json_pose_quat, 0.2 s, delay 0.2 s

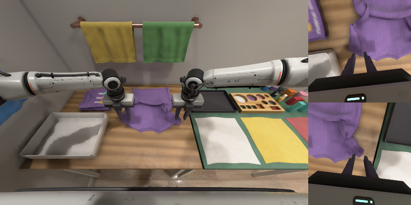R 451 -145 848, 0 0 -100, 0 -100 0, 34. L 456 159 843, 0 0 -100, 0 -100 0, 33. Base. Head 0 50. Camera 147 0 1338, 64 0 -77, 0 -100 0
{"right": {"position": [0.451, -0.145, 0.848], "rotation": [0.001, -1.000, -0.001, -0.002], "gripper": 0.034}, "left": {"position": [0.456, 0.159, 0.843], "rotation": [0.001, -1.000, -0.001, -0.001], "gripper": 0.033}, "base": [0.000, 0.000, 0.000], "head": [0.001, 0.872]}

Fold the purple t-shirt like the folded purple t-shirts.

{"right": {"position": [0.446, -0.143, 0.819], "gripper": 0.031}, "left": {"position": [0.450, 0.155, 0.816], "rotation": [0.000, -1.000, 0.000, -0.001]}}
